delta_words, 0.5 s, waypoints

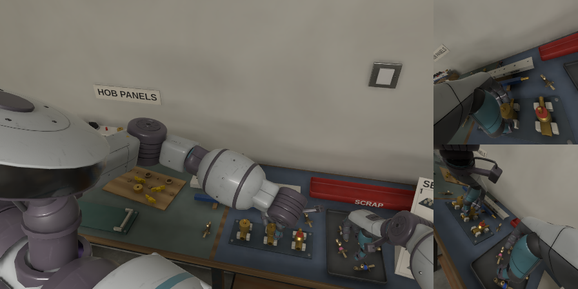R 371 856 656, -8 99 9, -19 -11 98, 28, tips 21 24 153, 22 91 155, 9 54 93. L 154 891 755, 1 100 1, 25 1 -97, 39, tips 22 -28 153, 33 -88 155, 9 -88 154. Base. Camera 954, -2 59 81, 100 3 0

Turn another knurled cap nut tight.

R near 1 close 1t500501500i500499500m500500500 L left 1 cw 31 close 11t500494501i500506500m500501500 B500500500
